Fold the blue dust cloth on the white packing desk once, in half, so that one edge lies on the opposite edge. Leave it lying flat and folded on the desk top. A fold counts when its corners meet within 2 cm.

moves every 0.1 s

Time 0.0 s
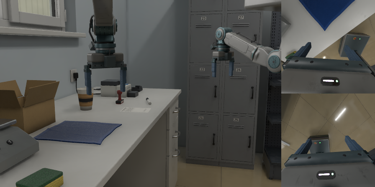C510 R606544640500600500587500550110e649520566 L470541491500600500587500550110e483444412

R501499500 L501498499500500500460
L496500501501498501460
L487503504501494502460
L475508509502489504500
L464514513504484505460
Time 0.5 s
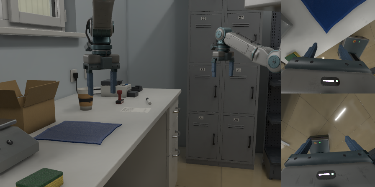C510 R606544640500600500587500550110e649520566 L464543493498600501583501556059e486453410

L458519516504481506460
L456524517505479507477
L456527518505478507500
L457530517505478507500
L459533516505478507500
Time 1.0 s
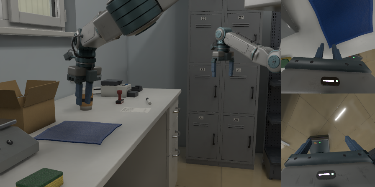C510 R606544640500600500587500550110e649520566 L447553500489599506563502578026e495482417

L462536514504478508500
L466540513504479508500
L469543512504479508500
L474544509505479507500
L479542507504480507500
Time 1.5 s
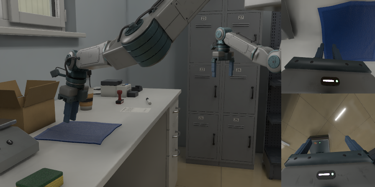C510 R606544640500600500587500550110e649520566 L433570505478597507537501593026e502500431

L486537504504483506500
L490530503503487505500
L495520501502491504500
hold
hold
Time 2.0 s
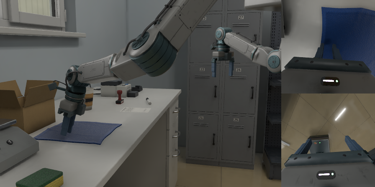C510 R606544640500600500587500550110e649520566 L430581507472596507523500597026e507506439

L500499499
hold
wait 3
L502497499
hold
L502497499
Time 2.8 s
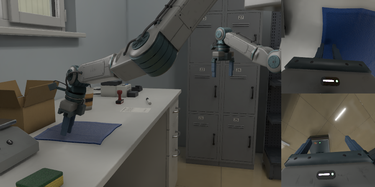C510 R606544640500600500587500550110e649520566 L430581506472596507523500597026e507506439

hold
hold
L501500498
L500505495
L500509493
L500510495
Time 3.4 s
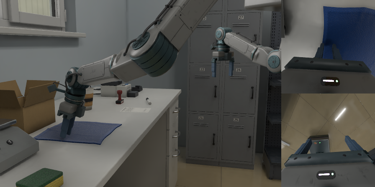C510 R606544640500600500587500550110e649520566 L430583505472596507523500597026e507506439

L501509497
L501507499
L501505500
L501504500
L501503499500500500493
